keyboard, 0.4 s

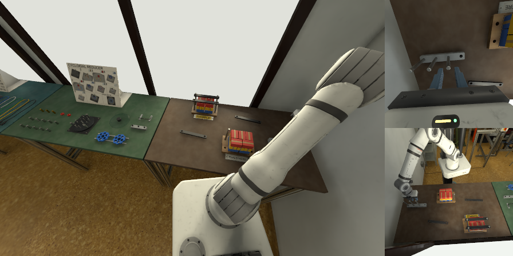R 576 578 440, 0 100 0, -98 0 18, 28. Base. Camera 741, 0 79 61, 100 0 0

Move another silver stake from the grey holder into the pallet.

> d2 f5
